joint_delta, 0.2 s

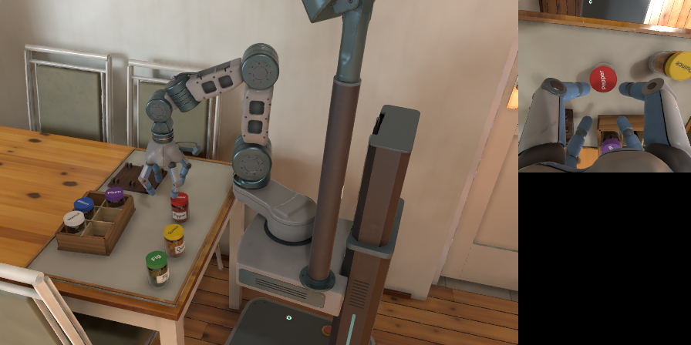R joints 24 -44 -10 133 0 57 -38, 449 19 135, 1 0 -100, 53 85 1, 72, tips 0 -46 157, 46 0 157, 0 46 158, -45 0 157. Torso joints 481. Base. Camera -196 1016 951, 28 -79 -55, -93 -36 4

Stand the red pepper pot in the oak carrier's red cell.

R515481455561496490508501t500500500i500500500m500501500r500500500 B500500500
